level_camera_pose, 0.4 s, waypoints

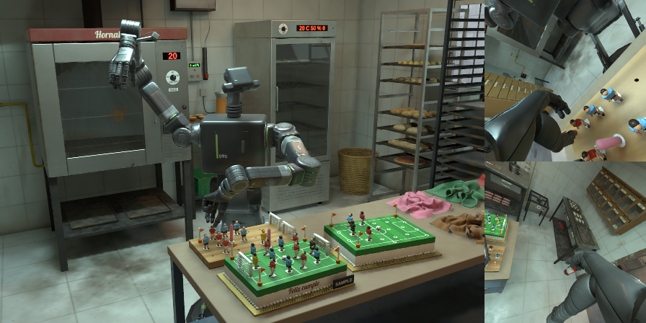R -418 166 1681, 0 100 0, -12 0 -99, 96, tips 15 -12 123, 21 106 124, 4 106 125, -13 107 122, -28 104 102. L -117 658 1563, -30 94 -15, 45 0 -89, 31, tips 14 -24 124, 24 -70 125, 6 -70 125, -10 -40 66, -22 -38 60. Base. Camera 756, 0 26 96, 100 1 0
R395542670500600500488500401096t500500500i500500500m500500500r500500500l500500500 L471664641470594485545500411031t500500500i500500500m500500500r500500500l500500500 B500500500

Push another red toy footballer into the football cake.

L471671641469594485544500410017t501494500i500509500m501508500
